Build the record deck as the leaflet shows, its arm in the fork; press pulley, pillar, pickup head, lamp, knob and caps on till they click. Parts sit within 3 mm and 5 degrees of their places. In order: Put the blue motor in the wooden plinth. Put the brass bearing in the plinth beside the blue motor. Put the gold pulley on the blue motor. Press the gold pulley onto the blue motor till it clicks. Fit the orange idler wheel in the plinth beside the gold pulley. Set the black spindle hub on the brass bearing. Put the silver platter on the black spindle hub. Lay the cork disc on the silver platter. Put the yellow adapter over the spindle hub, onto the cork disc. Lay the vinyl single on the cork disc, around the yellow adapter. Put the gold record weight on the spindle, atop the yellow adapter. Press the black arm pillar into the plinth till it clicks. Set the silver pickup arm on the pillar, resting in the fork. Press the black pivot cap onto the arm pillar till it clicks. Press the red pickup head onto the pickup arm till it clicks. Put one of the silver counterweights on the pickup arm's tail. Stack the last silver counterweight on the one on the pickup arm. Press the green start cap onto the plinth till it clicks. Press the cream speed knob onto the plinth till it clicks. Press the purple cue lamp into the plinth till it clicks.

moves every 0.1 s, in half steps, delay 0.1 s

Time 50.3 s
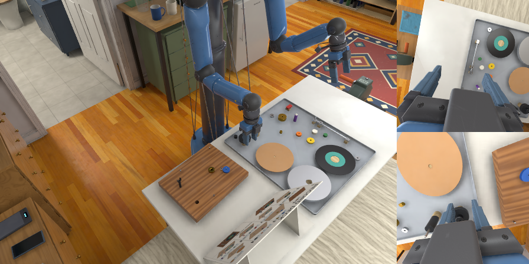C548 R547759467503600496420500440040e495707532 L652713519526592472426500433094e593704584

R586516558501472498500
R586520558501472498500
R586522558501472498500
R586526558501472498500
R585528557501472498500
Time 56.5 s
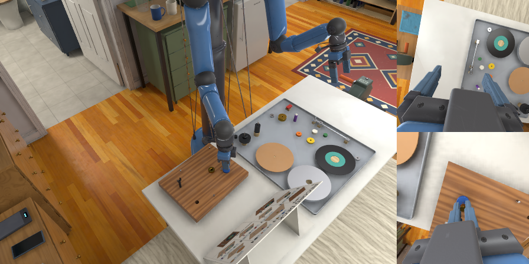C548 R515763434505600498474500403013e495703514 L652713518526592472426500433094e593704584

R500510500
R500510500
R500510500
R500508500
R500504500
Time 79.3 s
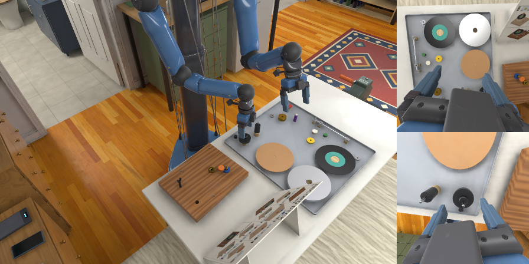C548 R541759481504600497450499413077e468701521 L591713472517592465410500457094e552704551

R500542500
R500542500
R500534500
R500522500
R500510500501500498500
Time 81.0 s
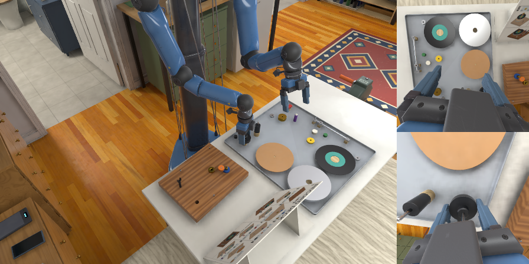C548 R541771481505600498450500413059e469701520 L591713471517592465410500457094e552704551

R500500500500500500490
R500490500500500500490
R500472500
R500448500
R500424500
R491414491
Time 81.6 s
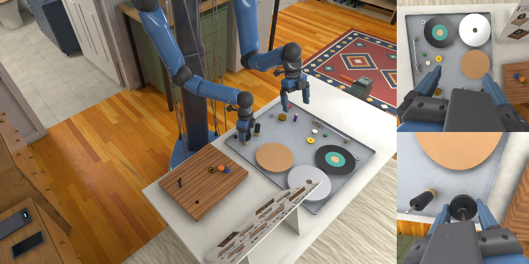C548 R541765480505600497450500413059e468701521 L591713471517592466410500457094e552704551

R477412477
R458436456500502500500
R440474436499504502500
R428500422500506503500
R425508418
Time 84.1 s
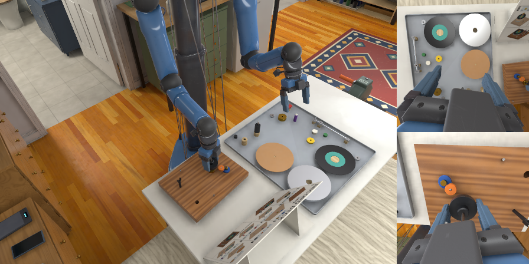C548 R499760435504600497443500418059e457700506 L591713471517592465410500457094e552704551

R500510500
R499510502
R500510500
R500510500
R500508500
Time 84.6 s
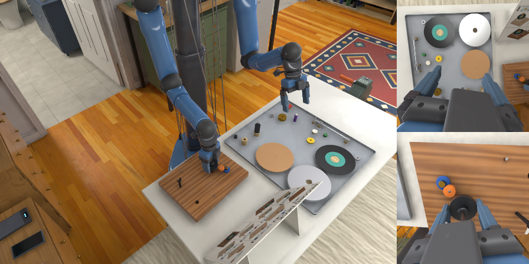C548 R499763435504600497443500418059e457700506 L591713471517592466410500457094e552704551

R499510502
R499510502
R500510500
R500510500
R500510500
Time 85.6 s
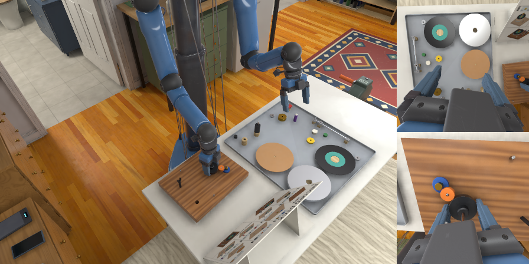C548 R499768435504600497443500418059e457700506 L590713472517592465410500457094e552704551

R500504500500500500510
hold
hold
hold
R500498500 L501500498500502500500
R499484502 L502500494502508501500
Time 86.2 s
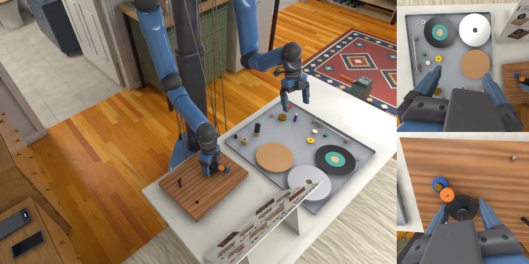C548 R499768435504600497443500418069e457700506 L591713471517592465410500457094e552704551

R502470501500502500500 L504500488503518502500
R514456500500508500500 L506500477506530502500
R528444498500514500500 L509502470506540502500
R541438497500520500500 L513502465509546501500
R549438496500524500500 L513502465509550501500
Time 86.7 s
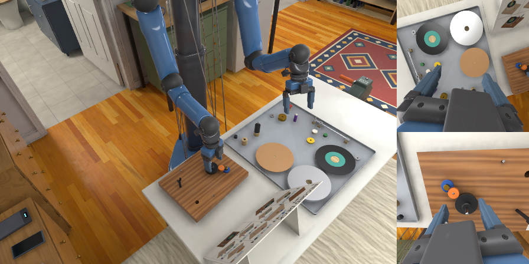C548 R503757435504600496437500422069e458700506 L592713466507594467402500482094e556702546

R554440496502526501500 L514502463510552500500
R556442498502526501500 L514502463508552499500
R553446498500526500500 L513500465507550497500
R553448498500526500500 L514502466506550495500
R556452498500526500500 L513502465506552495500
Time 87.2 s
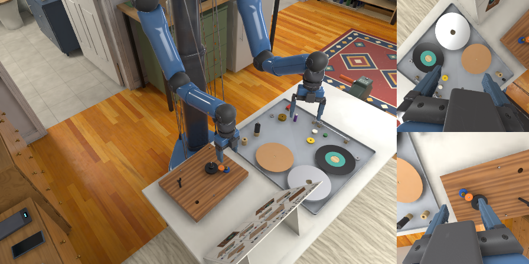C548 R517742434503600495420500440069e467695500 L596714456493597475405501530094e564695533

R556454498500528500500 L514502463507552493500
R554456496500528500500 L515500464509550494500
R556456498500526500500 L517500465509550494500
R556458498501526498500 L517502465510552492500
R556458498501528498500 L517502465510552492500
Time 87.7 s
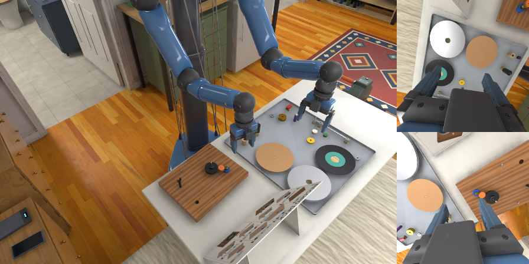C548 R533729433501600495407499463069e478688494 L600715446489599488431501572094e570685520

R554462496500528500500 L517500465506550492500
R554464496500526500500 L517500465504550491500
R556468498500526500500 L518500464504552491500
R554472499498526499500 L519500462502552490500
R550478498498524499500 L517502465500546490500
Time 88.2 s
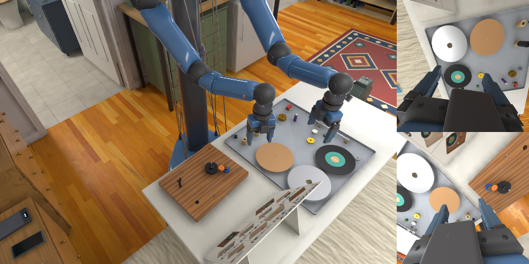C548 R548720432500600495401499488069e490676489 L605716436494600499473499596094e574671508

R544482497500522500500 L514500470499540492500
R533484499500518500500 L512498476500532493500
R524488500498512499500 L510498482499522494500
L503500492500512497500
hold
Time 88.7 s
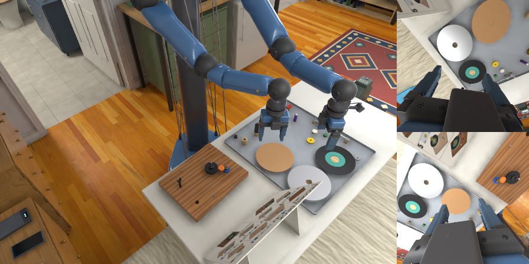C548 R558716431499600494400500505069e498667487 L609716429500600500504500600094e575662502

R500500500501500498500
hold
R500498500500500500500
hold
B503498503
B508495507
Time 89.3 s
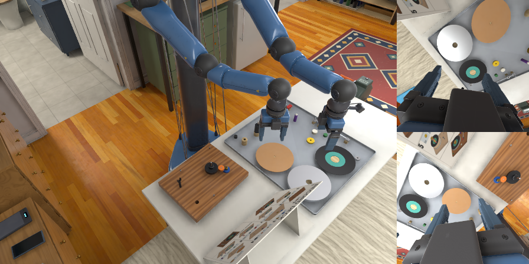C548 R558716431500600495400500505069e498666487 L608716429500600500505500600094e575661501

R498500499 B513492512
B518489517
B522486521
B525484523
B526483525
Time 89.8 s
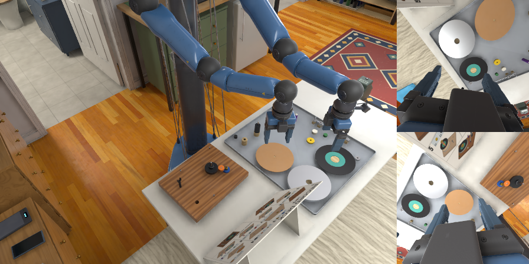C548 R563715427500600494400500499069e500666478 L614716427500600500499500600094e576661497

B527483526
B526484525
B524485524
B521487521
B517489517
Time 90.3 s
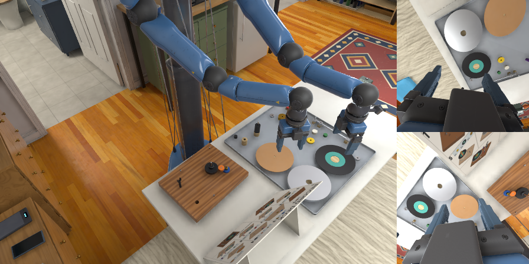C548 R573716418501600495401500490069e506666464 L624716423500600500490500599094e580661490

B512492512
B507496507
hold
hold
hold
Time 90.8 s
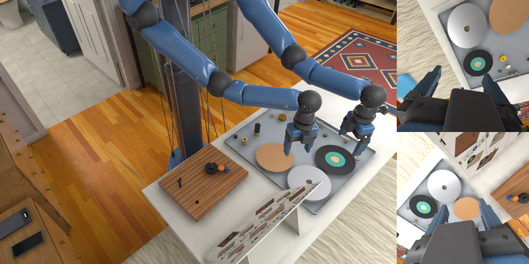C548 R578716414501600495401500486069e509666458 L628716422500600501486500599094e582661487

hold
hold
hold
hold
R499506502e500508500 L499506502e500508500
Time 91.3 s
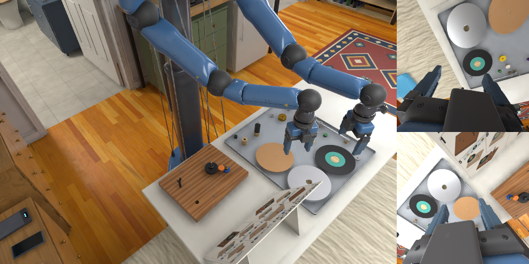C548 R578716415501600495401500486069e509666458 L628716422500600500486500599094e582661487

R500516503e500518500 L500516503e500518500
R500528503e500530500 L500528503e500530500
R500538500e500538500 L500538500e500538500
R500546497e500542500 L500548497e500542500
R500554497e500544500 L500554497e500542500
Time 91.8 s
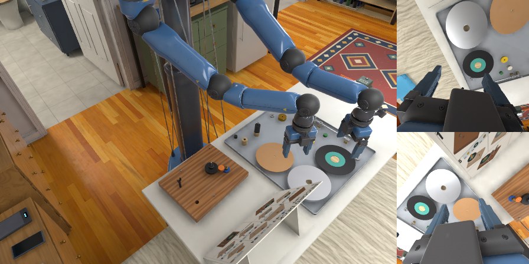C548 R578722415501600495401500486069e509672458 L628722422500600500486500599094e582667487

R500548500e500544500 L500546500e500542500
R499540502e500542500 L499540502e500542500
R499538502e500540500 L499538502e500542500
R499540502e500542500 L499540502e500542500
R499542502e500542500 L500542500e500542500
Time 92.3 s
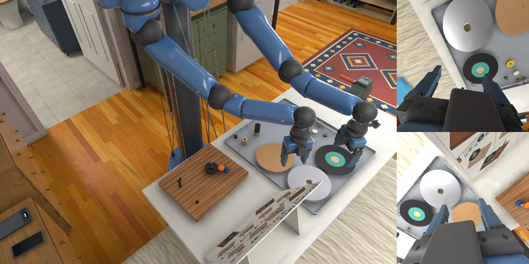C548 R578735415501600495401500486069e509684458 L628735422500600500486500599094e582679487

R500542500e500542500 L500542500e500542500
R500540500e500542500 L500538500e500542500
R500540500e500542500 L500538500e500542500
R499540502e500542500 L499540502e500542500
R499540502e500540500 L499542502e500542500
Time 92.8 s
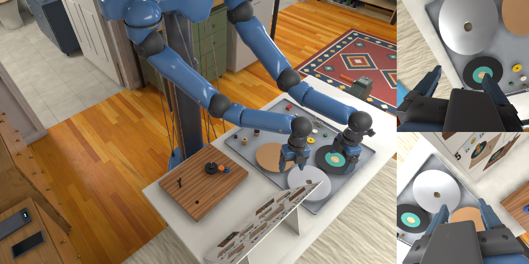C548 R578747415501600495401500486069e509695458 L628747422500600500486500599094e582690487

R500540500e500540500 L500540500e500540500
R500540500e500542500 L500540500e500542500
R500540500e500542500 L500540500e500542500
R499540502e500542500 L499540502e500542500
R499540502e500540500 L499540502e500540500
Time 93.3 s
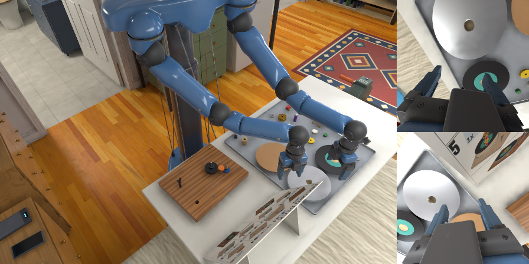C548 R578758415501600495401500486069e509707458 L628758422500600500486500599094e582702487

R500538500e500538500 L500538500e500538500
R500532500e500538500 L500532500e500538500
R500524500e501538498 L500524500e500540500
R500516500e500526500 L500516500e500526500
hold
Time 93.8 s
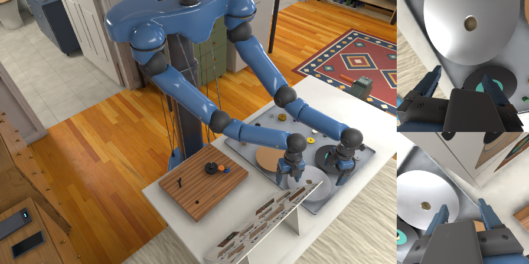C548 R578768415501600495401500486069e509718458 L628768422500600500486500599094e582713487

hold
hold
L499500502
hold
R498500499500500500460
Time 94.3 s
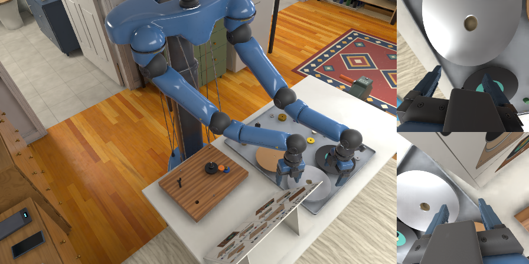C548 R578768415501600495401500486069e509719458 L628768422500600500486500599094e582714487

R497500498500500500460 L497500498
R494502498500500500460 L495500497
R494502498 L493500495
R494502498500502500460 L495500497500502500500
R498500499500502500460
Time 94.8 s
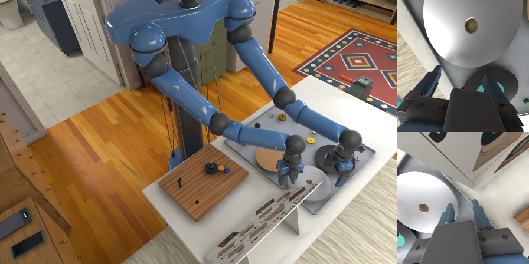C548 R577768414501600495401500486035e509719458 L627769421500600500486500599094e582714487

R500500500500500500471
hold
hold
hold
hold
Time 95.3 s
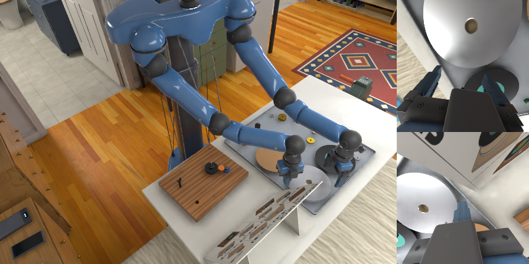C548 R577769414501600495401500487000e508720458 L627769421500600500487500599094e582714487

hold
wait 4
R500510500 L500508500
R498520499 L500518500
R498526499 L500526500
R500528500 L500530500
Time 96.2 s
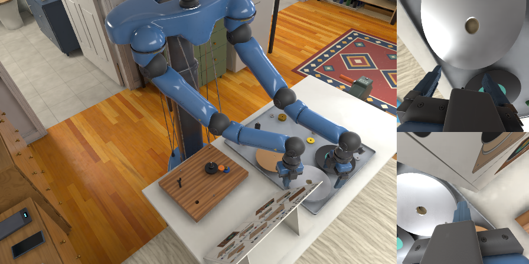C548 R577772414501600495401500487000e508720458 L627771421500600500487500599094e582714487

R500526500 L500526500
R502518501 L497516500
R504508501 L493508500
R510500502 L488502499
R512498504 L488500499
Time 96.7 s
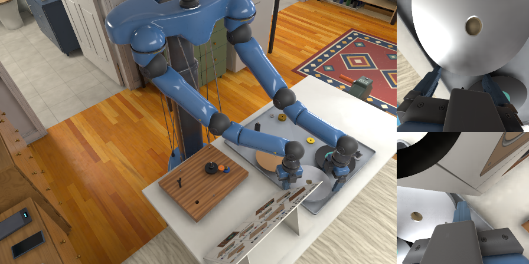C548 R578777414501600495401500487000e508720458 L627777421500600500487500599094e581714487

R510500502 L488500499
R512500501 L487500498
R515500503 L483500496499500502500
R518498503 L481500496
R519498504 L479502495
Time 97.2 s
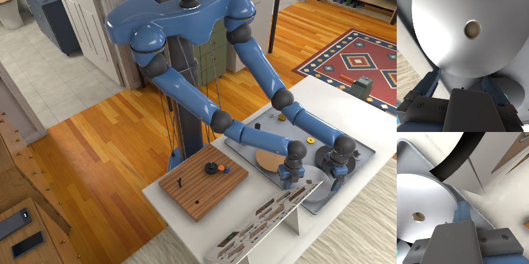C548 R579777414499600494401498487000e511716458 L626776421502600500486500599094e580716487

hold
R519494504 L477502494
R519476504 L477484494
R519452504 L477460494
R519422504 L479430495
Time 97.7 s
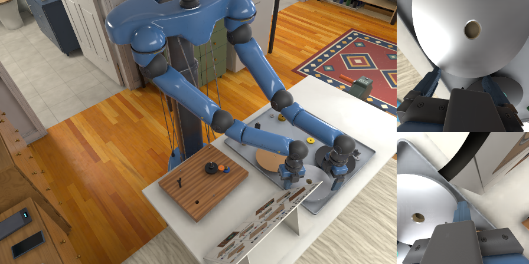C548 R579775414497600495401496487000e511715458 L626774421503600501486500599094e579717487

R518402505 L478412497
R519394508 L478404497
R519398508 L478410497
R518416505 L479426495
R519436504 L479446495
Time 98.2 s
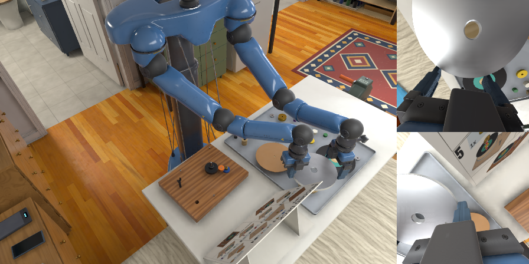C548 R579753414497600494401497487000e513712457 L626752421503600500486500599094e580714486

R518460505 L477470494
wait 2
L478496497
B499500500
B494500497
B483500491
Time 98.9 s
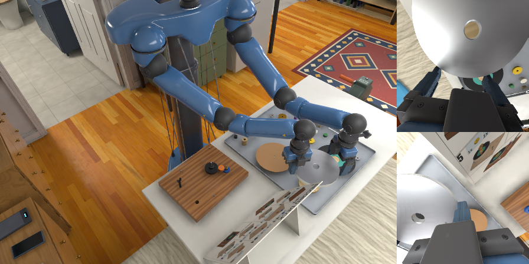C548 R579748414497600495401496487000e514710456 L626747421503600500486500599094e581711485

B471499484
B460499479
B451499474
B443499470
B438499467
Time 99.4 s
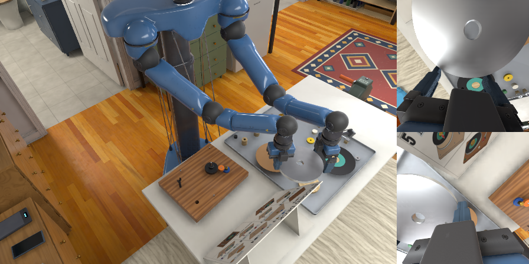C548 R562748422497600495400496493000e499710469 L609747427503600500492500600094e568711493

B436500466
B437500465
B440500467
B443499469
B450499473
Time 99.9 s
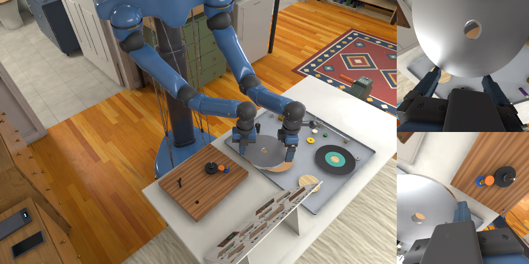C548 R529748443496600495400496506000e473710497 L576747441503600500505500600094e545711512

B460499478
B470500484
B481500490
B493501494
L481500496 B500506487
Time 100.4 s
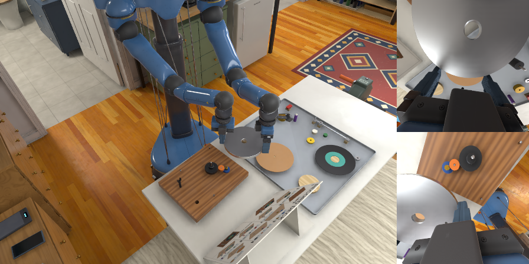C548 R511748458496600495401497514000e460710515 L558746452503600499512500599094e532711525

B501516471
B500526455
B500532445
B500534441
B500532444
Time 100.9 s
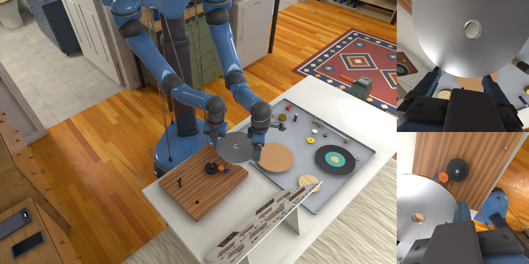C548 R502748452495600496404496526000e458710517 L547747441503600499525500597094e531711517

B500525455
B500516471
B501506488
hold
hold
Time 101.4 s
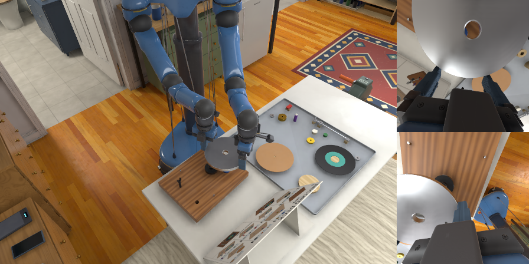C548 R492748449495600497408496539000e456710519 L535747431502600499538500592094e529711509

hold
hold
hold
hold
hold
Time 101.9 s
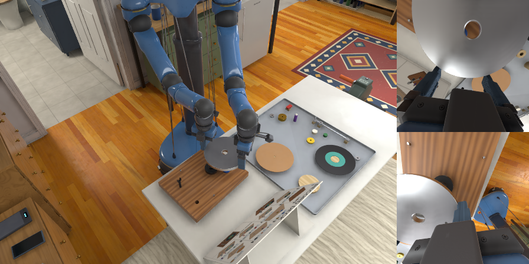C548 R491748449495600497408496539000e456710519 L535747432503600499538500592094e529711509

hold
R500490486496494492500 L465498505503496507500
R484494471496486492500 L450502502503488507500
R464498457496480492500 L432506496501482506500
R456502452497476493500 L423508492501480506500
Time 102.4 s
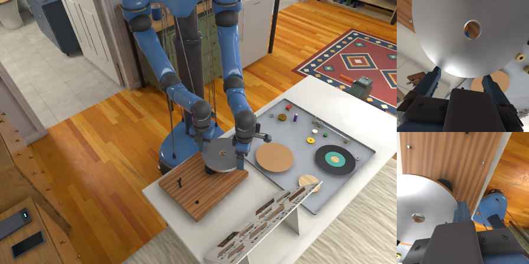C548 R488749447495600497406497535000e454710517 L532748431502600499533500594094e527711509

R467504460497478493500 L431510493501484506500
R486502475497484493500 L448508498501490506500
R505496489 L464504502500496507500
R517490497
hold
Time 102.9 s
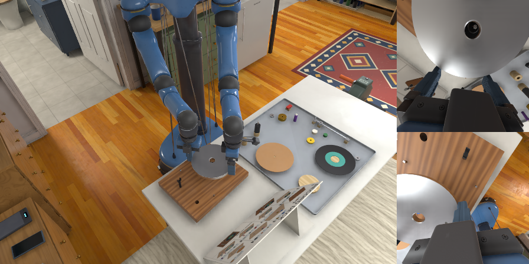C548 R476752438496600496402497521000e448707513 L522751429503600500520499598094e522709508

hold
hold
R515490503 L473496508
R513490506 L470498511
R511490508 L469498513
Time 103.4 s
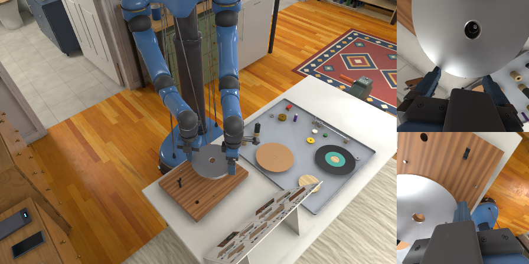C548 R476752438496600496402497521000e448708514 L522752429502600500520500598094e522709508

R513490506 L470500511
R514498505 L473506508
R518506503 L477512506
R520514499 L478518504
R520516499 L478522504
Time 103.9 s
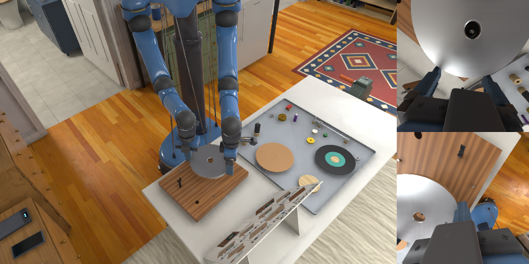C548 R474754440496600496402497521000e447711515 L520754431502600500520500598094e521712509

R520516499 L478522504
R520516502 L478522507
R522516501 L479520505
R520516499 L478520504
R520510499 L478516504
